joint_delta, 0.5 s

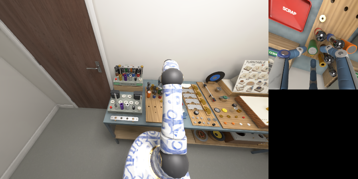R joints -2 50 -18 68 15 64 -99, 638 -74 981, 0 0 -100, 11 99 0, 44, tips 0 -30 146, 26 15 146, -26 15 146. Torso joints 590. Base. Head 3 48. Camera 19 156 1613, 67 4 -74, 5 -100 0

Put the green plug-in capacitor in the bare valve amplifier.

R499506501502499488502499t500500500i500500500m500500500 B500500500
